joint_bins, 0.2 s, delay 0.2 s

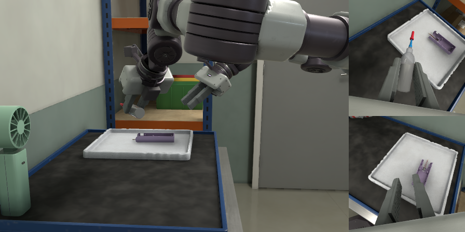R joints 83 4 -73 75 -52 -8 -117, 608 217 127, 27 74 -62, 96 -14 24, 24. L joints 123 81 -113 112 -57 -9 -73, 557 439 146, 68 -9 -72, -17 -98 -4, 25. Torso joints 763. Camera -181 924 308, 75 -63 -20, -64 -76 0

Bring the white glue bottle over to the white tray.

132 131 127 132 122 138 120 58 137 126 115 129 138 144 107 0 128
